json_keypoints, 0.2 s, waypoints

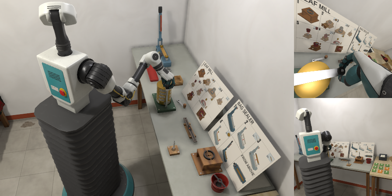R 498 -305 219, 0 0 -100, 13 -99 0, 23, tips 11 27 124, 25 64 125, 8 66 126, -10 41 58, -22 41 52. Base. Camera -682 -882 1215, 65 41 -65, 53 -85 0
{"arm": {"points": [497.7, -305.2, 339.1, 495.0, -284.0, 219.1, 500.6, -326.7, 219.2], "thumb": [11.1, 26.8, 124.4], "index": [25.0, 63.8, 125.3], "middle": [7.7, 65.8, 126.3], "ring": [-9.7, 41.1, 57.6], "little": [-21.7, 40.6, 52.2]}, "base": [0.0, 0.0, 0.000]}

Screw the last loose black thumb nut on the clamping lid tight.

{"arm": {"points": [497.8, -304.6, 339.6, 494.4, -279.5, 219.7, 500.9, -329.5, 219.6], "thumb": [11.2, 20.9, 123.8], "index": [24.9, 69.8, 124.8], "middle": [7.7, 71.8, 125.7], "ring": [-9.9, 40.6, 57.9], "little": [-21.4, 40.6, 53.1]}}
